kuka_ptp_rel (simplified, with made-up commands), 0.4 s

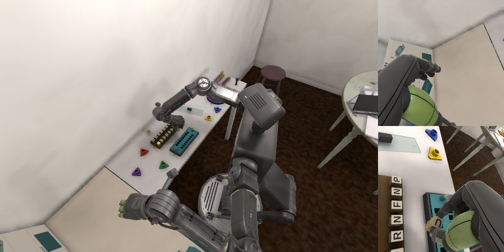R joints 101 8 -113 67 -63 112 12, 466 -108 88, -2 -2 -100, -73 -68 3, 6, tips 15 31 124, 16 60 125, 6 45 63, -10 42 56, -22 42 51. L joints 29 110 7 94 109 -87 6, 350 491 380, 0 0 -100, -100 0 0, 96, tips 15 12 123, 21 -106 124, 4 -106 125, -13 -107 122, -28 -104 102. Torso joints 344. Base. Camera 131 643 1087, 21 -60 -77, -94 -33 0

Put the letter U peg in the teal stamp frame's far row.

R: PTP_REL {A1 -2.46, A2 3.29, A3 2.44, A4 -1.35, A5 17.12, A6 -11.00, A7 35.29}
R: GRIP(0.0)
L: PTP_REL {A1 0.11, A2 -0.06, A3 -0.07, A4 0.04, A5 -0.05, A6 -0.03, A7 0.01}
